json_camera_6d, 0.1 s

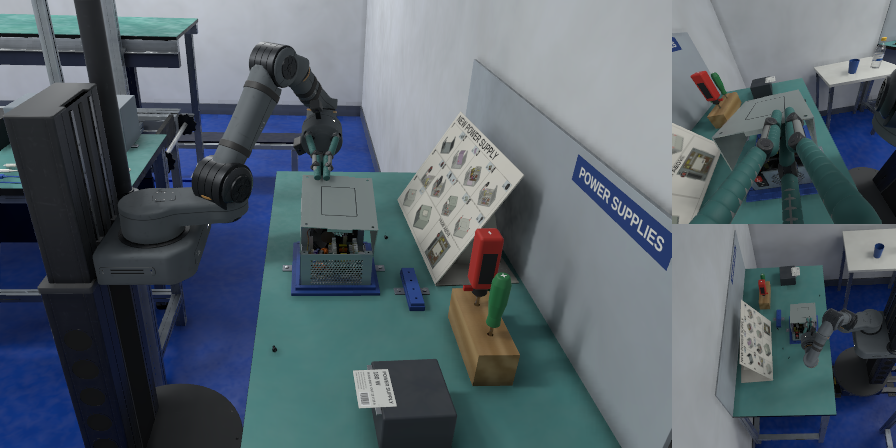R -31 -103 1197, 2 67 -74, -82 -41 -39, 7. Base. Camera 688, 3 -88 -48
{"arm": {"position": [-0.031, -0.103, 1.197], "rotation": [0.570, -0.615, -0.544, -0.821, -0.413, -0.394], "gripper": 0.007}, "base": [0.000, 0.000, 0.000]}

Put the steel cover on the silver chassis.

{"arm": {"position": [-0.035, -0.100, 1.200], "rotation": [0.542, -0.634, -0.551, -0.840, -0.389, -0.379], "gripper": 0.000}, "base": [0.000, 0.000, 0.000]}
